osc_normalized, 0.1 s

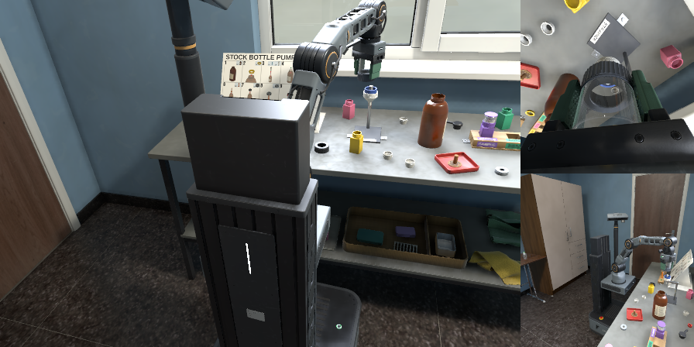R 531 -149 253, 0 0 -100, 60 80 0, 56. Base. Camera -761 -269 682, 78 32 -54, 34 -94 -7

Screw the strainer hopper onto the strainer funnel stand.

[0.017, -0.013, -0.066, 0.000, 0.005, 0.031, 0.01, 0.000, 0.000, 0.000]
